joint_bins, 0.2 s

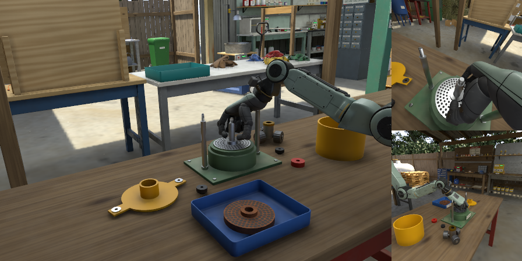R joints 7 29 85 16 -80 18, 753 17 87, -2 42 -91, 97 -23 -12, 29, tips 22 24 129, 22 91 131, 8 54 83, -13 50 74. Torso joints 625. Camera 217 865 459, 60 -74 -32, -79 -62 -4

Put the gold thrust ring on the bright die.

128 132 135 128 117 131 62 128 128 128 128 127 128 128 127 130 128 127 130 128
